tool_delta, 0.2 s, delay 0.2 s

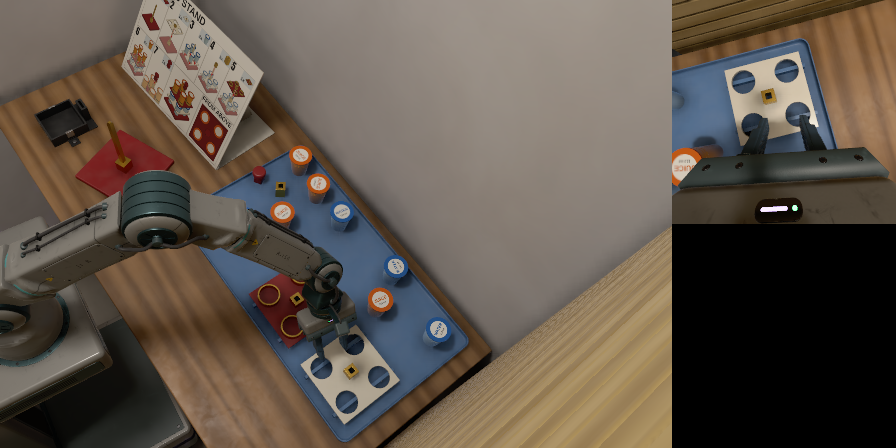R 138 1243 362, 21 89 -40, -88 -1 -47, 44. Base. Camera 1330, 10 88 46, 99 -12 0

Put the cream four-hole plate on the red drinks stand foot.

R524475527509506484500 B500500500
